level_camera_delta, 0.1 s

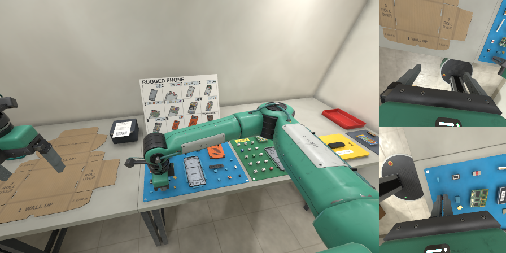R -98 528 300, -1 100 0, -20 0 98, 5. L -389 318 221, 0 100 0, 98 0 19, 110. Base. Camera 554, 0 62 78, 100 0 0

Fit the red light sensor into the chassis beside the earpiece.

R515495519500500500501 L500500500500500500500 B500500500
